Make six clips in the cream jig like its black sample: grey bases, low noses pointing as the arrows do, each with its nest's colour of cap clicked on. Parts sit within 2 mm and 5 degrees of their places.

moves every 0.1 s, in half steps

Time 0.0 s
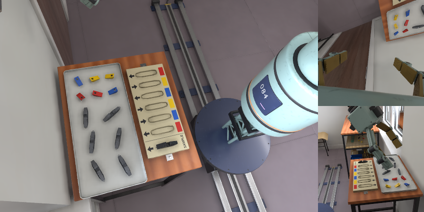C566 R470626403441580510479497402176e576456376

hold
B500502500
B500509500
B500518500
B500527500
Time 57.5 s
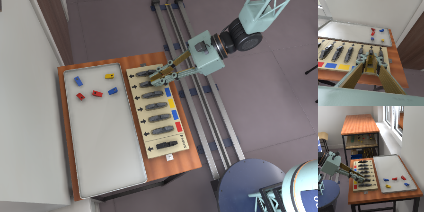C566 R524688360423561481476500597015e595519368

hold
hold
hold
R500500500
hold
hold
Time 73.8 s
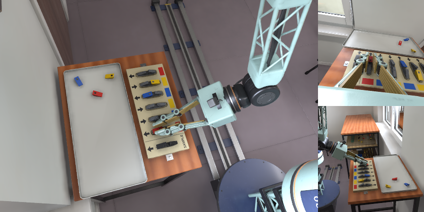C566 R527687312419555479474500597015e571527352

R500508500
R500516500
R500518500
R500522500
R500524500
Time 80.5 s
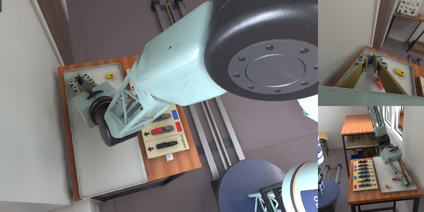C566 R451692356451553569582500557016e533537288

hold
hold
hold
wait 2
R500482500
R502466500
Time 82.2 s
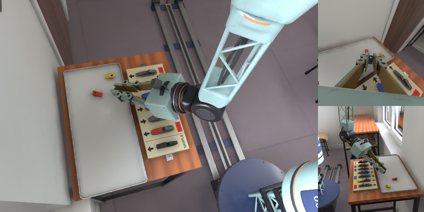C566 R493681341424557531537498593015e553515313

R614502456494446498500
R614502456494444496500
R612502458494444496500
R612504458494444496500
R602508461496448496500
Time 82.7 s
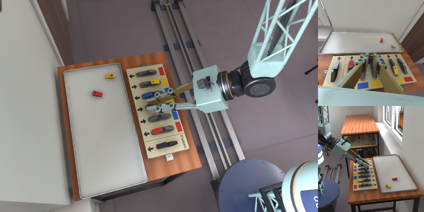C566 R523682329420560495492498600015e574514344

R581510470496458496500
R555512479496470496500
R528512491
R508508498498494498500
R500504500
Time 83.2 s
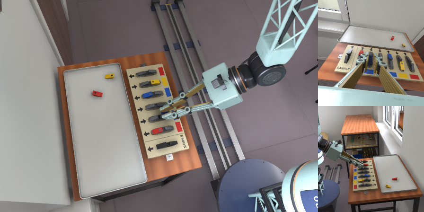C566 R533684325424561480475500597015e585516357

hold
hold
R500506500
R500510500500498500500
R500514500
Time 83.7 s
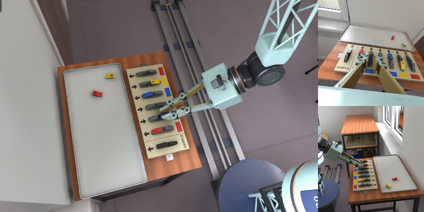C566 R533686325424561479474500597015e584517357

R500514500
R500510500
hold
hold
hold
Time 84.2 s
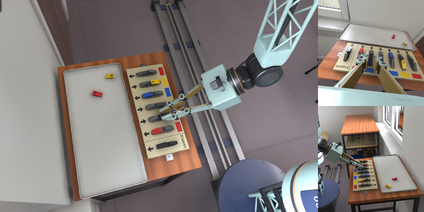C566 R533687325424561479474500597015e584519358

R500508500
R500516500
R500520502
R500522502
R500522500
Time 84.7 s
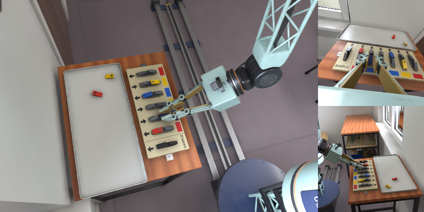C566 R533688325423560478473500596016e583522360

hold
R500514500
R500506500
R500500500
R500494500
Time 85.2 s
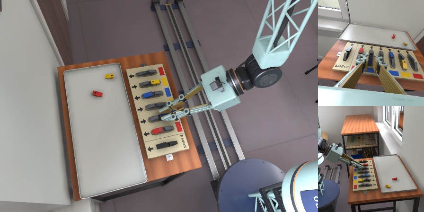C566 R533688325423561479474501596015e583521359

hold
hold
hold
hold
R500504500
R500506500
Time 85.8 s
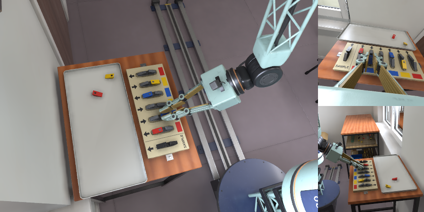C566 R533688325424561479474500596015e583520358

R500506502
R500504502500500500512
hold
R500504500
hold
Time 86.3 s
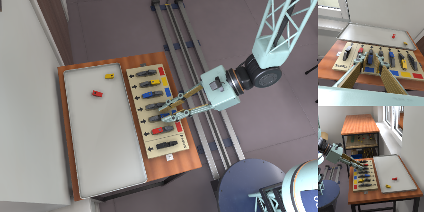C566 R533689326424561479474501596028e583521359

hold
hold
R500484500502500500500
R498466500504500502500
R486452505512500497500
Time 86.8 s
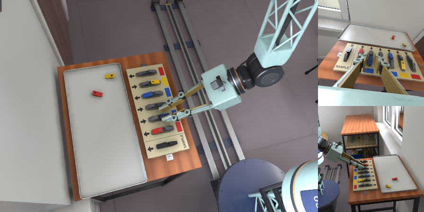C566 R533685325423561480474499596028e584517357

R468452510519498489500
R447464513525498479500
R431480520531500470500
R419488522532502466500
R413490522528508463500
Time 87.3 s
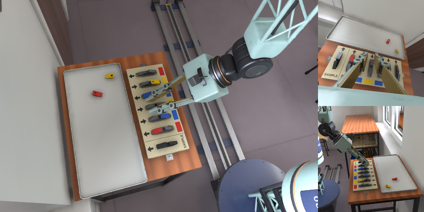C566 R518677330437577494470483594028e580494329

R407494527526516461500
R403496525522522463500
R403496525514526465500
R413498524507526472500
R437498517501522482500
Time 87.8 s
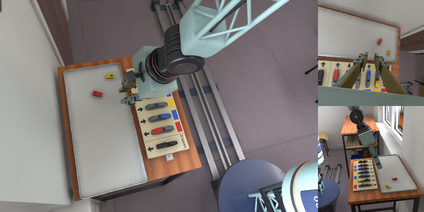C566 R494678337465593513480479596028e568491305

R455494514497514488500
R461490524496512492500
R467500520496512492500
R467504514496514492500
R449512521491520488500
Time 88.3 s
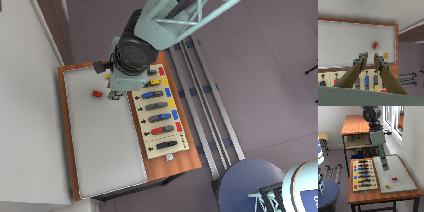C566 R484677340477597513491485598028e562497304

R431524528483528485500
R433534525479526487500
R453536518484518491500
R475530511490510497500
R488526503
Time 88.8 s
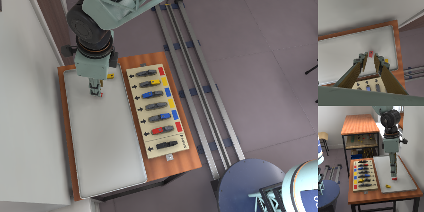C566 R470685346492600501509500600028e552515311

R498512500
hold
R502502500500500502500
hold
hold
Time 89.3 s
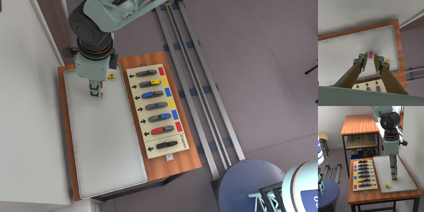C566 R470686346490600501509500600028e552516311

R500506500
R500514500
R498524500
R500526500
R500520500
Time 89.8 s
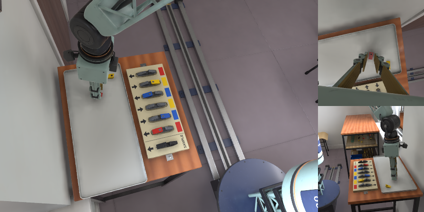C566 R470691346490600501509500600028e550519312

R500510500
hold
R500502500
hold
R500500500500500500472
hold
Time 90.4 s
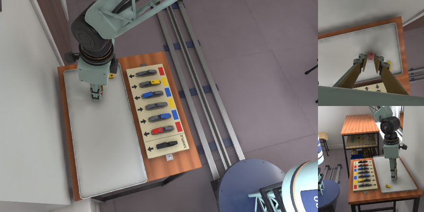C566 R470692346490600501509500600028e550520312

hold
hold
hold
hold
hold
hold
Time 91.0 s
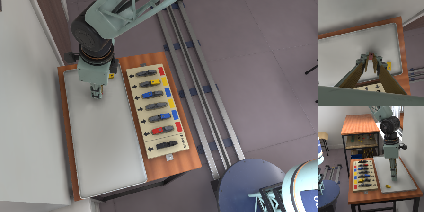C566 R470692346490600501509500600015e550520312

R500484500
R500466500500502500500
R506454502500512500500
R512458505500524498500
R523470513500544496500
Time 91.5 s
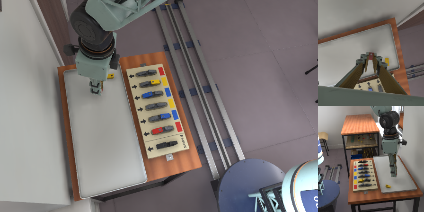C566 R471684346490599502519500598015e553514311

R531482518498562496500
R535496520498572496500
R535500520500572496500
R535500520500574496500
R537500522498576496500
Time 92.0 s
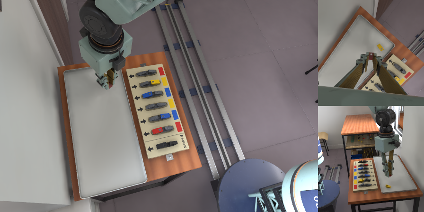C566 R480682352495600505575501567015e556510312

R539498524498580496500
R539500524498582498500
R541500522498584498500
R543500524496586498500
R543500526496586498500
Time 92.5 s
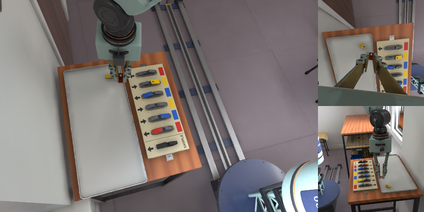C566 R491681358500600505600501494015e560508317

R543500526496588498500
R543500526498590500500
R545500528498592500500
R547502528498594502500
R543506526498588502500
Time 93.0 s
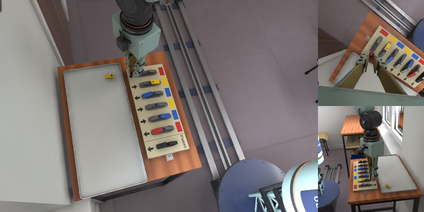C566 R503682365501600501559500420015e566506325

R535510520498570502500
R523512515500546500500
R512510505500522498500
R504506500
R500502500
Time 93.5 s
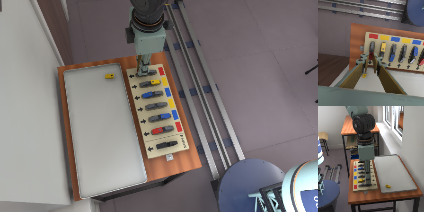C566 R509684369500600500525500403015e568506328

R498502500500500500500
R500500500
hold
hold
R500504500
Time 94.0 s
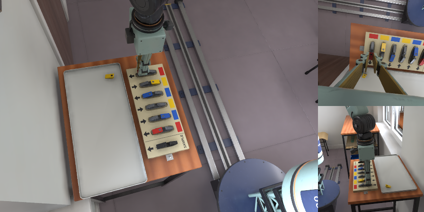C566 R509684369500600500525500403015e568506328

R498508500500500502500
R498512500
R500514500
hold
hold
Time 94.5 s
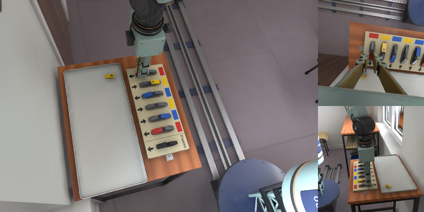C566 R509687369499600500525500403015e568508329

hold
hold
R500510500
R500518500
R500524500
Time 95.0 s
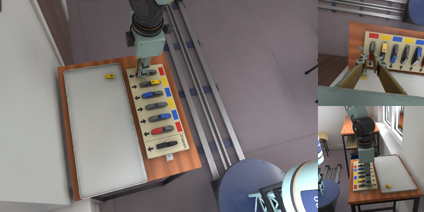C566 R509688369499600500525500403015e567508329

R500526500
R500528500
R500526500
R500518500
R500510500
R500502500
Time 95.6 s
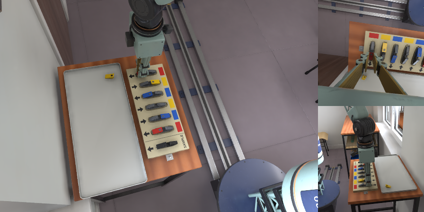C566 R509688369499600500525500403015e567509329

R500494500
R500492500
hold
hold
hold
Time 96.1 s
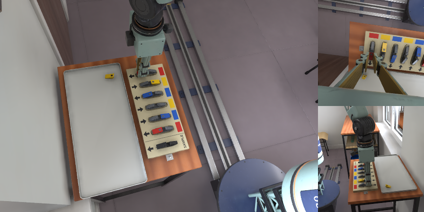C566 R509687369499600500525500403015e568508329

R500504500
R500510500
hold
R500504500500500500512
hold
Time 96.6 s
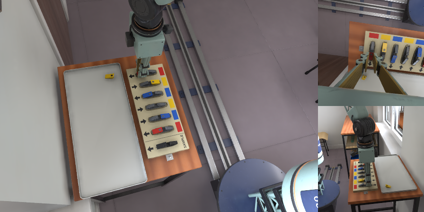C566 R509688369499600500525500403015e567508329

hold
hold
hold
hold
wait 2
R500490500
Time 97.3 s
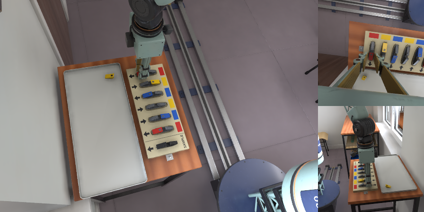C566 R509689369499600500525500403028e567509329

R498480500
R488472499500502500500
R470474498500506500500
R442482495500514500500
R417492492500520498500
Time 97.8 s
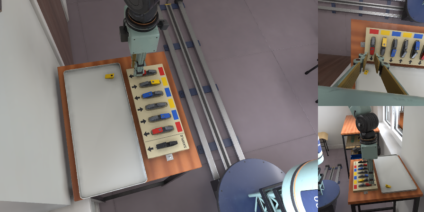C566 R502683368499600500520500402028e566507327

R403504489500524498500
R403510489500524500500
R419514492500520502500
R440516495502514504500
R468516498
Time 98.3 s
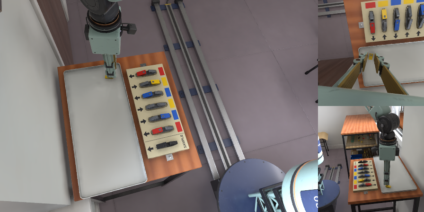C566 R480685366501600500501500400028e555521323

R488510499500502504500
R500506500500502504500
hold
hold
R500502502
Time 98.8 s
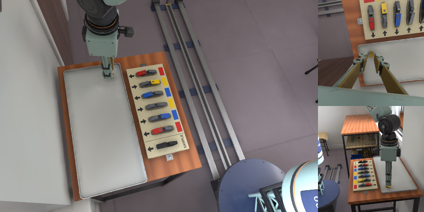C566 R478686365500600500499500400028e554521323

hold
R500500500
R500504500
R500512500
R500522500
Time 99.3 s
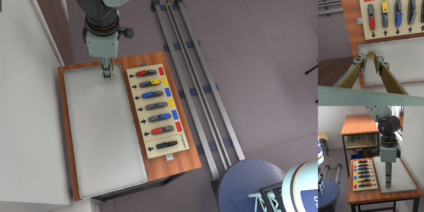C566 R478688366499600500499500400028e554522323

R500526500
R500524500
R500514500
R500506500
hold
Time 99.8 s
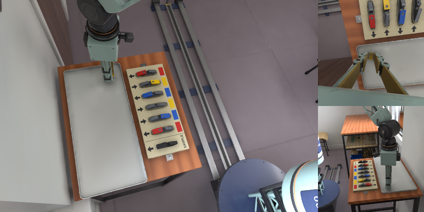C566 R478692366499600500499500400028e552526324

R500502500500500500472
R500500500
hold
hold
hold
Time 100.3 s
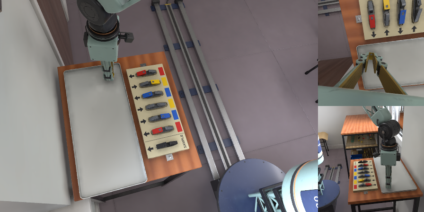C566 R478692366499600500499500400015e552526324

hold
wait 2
R500482500500500502500
R502466500500498502500
R508452496502486502500
R514456491502472500500
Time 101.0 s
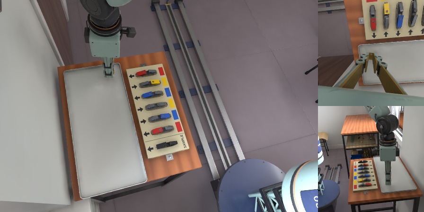C566 R479685365498600501507501400015e555520323

R529468482502448498500
R539482478502426496500
R543494476502418494500
R543498476500416492500
R543500476500414492500
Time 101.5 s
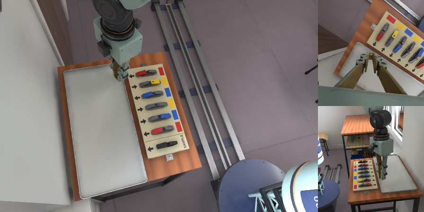C566 R490682359499600502571502429015e559510319

R545500474500416492500
R545498474500416492500
R543500474498414492500
R543498474498416492500
R543500476498416492500
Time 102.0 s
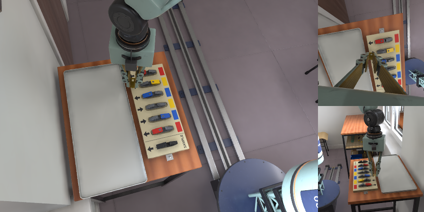C566 R502681352502600503600498502015e563504316

R545502476496414492500
R545500474496414492500
R543498474496416492500
R543500476496416492500
R545502476496416492500
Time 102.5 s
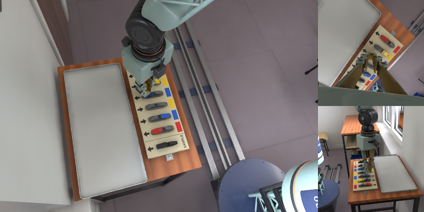C566 R514682345505600503566494575015e565498313

R545500476494416492500
R543500474494416492500
R543502476494418492500
R541506476494420492500
R537508480492430492500
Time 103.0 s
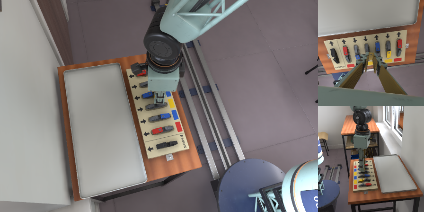C566 R526683338508600504494497600015e568494310

R527510485494446494500
R514510491496470496500
R506508496498490496500
hold
R500502500500500500500
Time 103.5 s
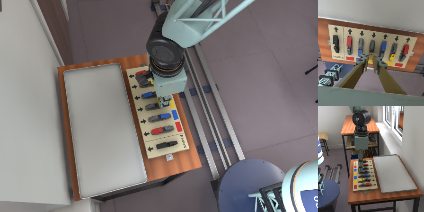C566 R528684337510599503475500597015e567495310

hold
hold
R500504500
R498508500
R498512500
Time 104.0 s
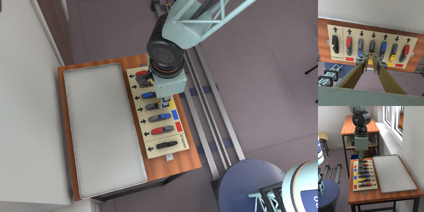C566 R528686337510599503475500597015e567496310

R500514500
R500510500
hold
hold
hold
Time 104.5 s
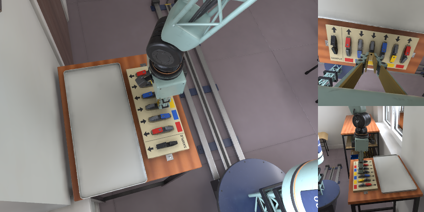C566 R528687337510599503475500597015e566497311

R500510500
R500518500
R500522500
R500526500
hold
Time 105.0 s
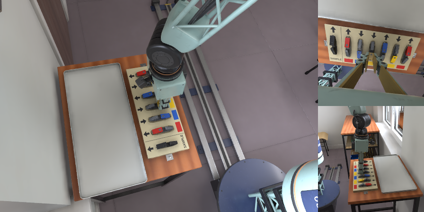C566 R528689337510599503475500597015e565498311

hold
R500518500
R500508500
R500500500
R500494500
